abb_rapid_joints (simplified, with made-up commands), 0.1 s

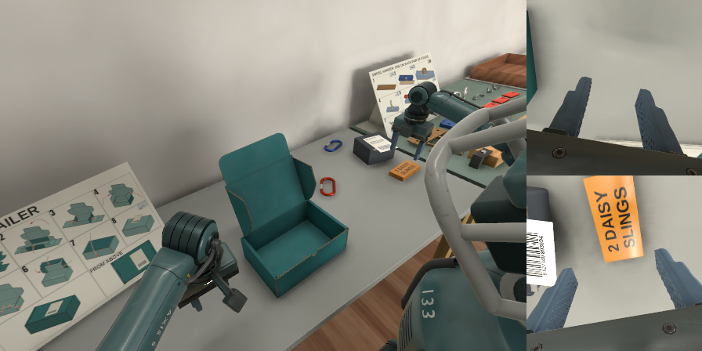R joints 88 71 -71 74 84 -103 -89, 470 -526 103, 5 0 -100, -100 -1 -5, 77. L joints 116 66 -95 121 -79 95 -128, 396 268 151, 18 -1 -98, 5 100 0, 45. Torso joints 254. Base. Camera 81 313 633, 69 -43 -59, -59 -80 -10
T_ROB_R: MoveAbsJ [87.9,70.7,-71.4,73.6,84.1,-103.0,-88.9], v10, fine, tool0;
T_ROB_R: g_MoveTo 77.3;
T_ROB_L: MoveAbsJ [116.3,65.7,-94.8,120.8,-79.0,94.9,-127.7], v10, fine, tool0;
T_ROB_L: g_MoveTo 44.7;
Set_torso [254.4];
Set_base [0.0,0.0,0.0];

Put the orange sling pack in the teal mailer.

T_ROB_R: MoveAbsJ [82.7,74.5,-71.7,75.6,85.0,-95.9,-88.8], v300, fine, tool0;
T_ROB_L: MoveAbsJ [116.4,65.7,-94.8,120.8,-79.0,94.9,-127.6], v10, fine, tool0;
Set_base [-0.1,0.0,0.0];
